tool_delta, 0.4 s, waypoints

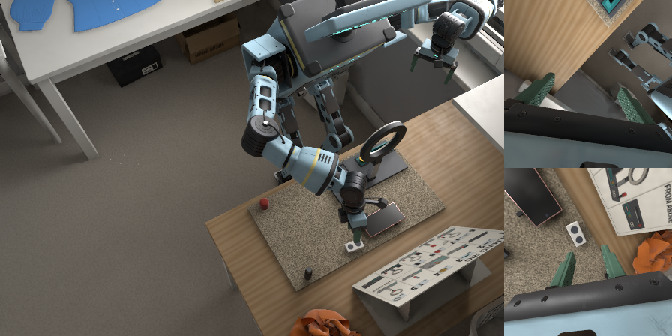R 253 1375 563, 11 95 -28, 17 -30 -94, 46. L 551 1226 1084, 0 100 0, -85 0 52, 110. Base. Camera 2267, -5 86 51, 100 5 0

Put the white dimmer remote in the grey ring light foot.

R515487569534497481500 L500500500
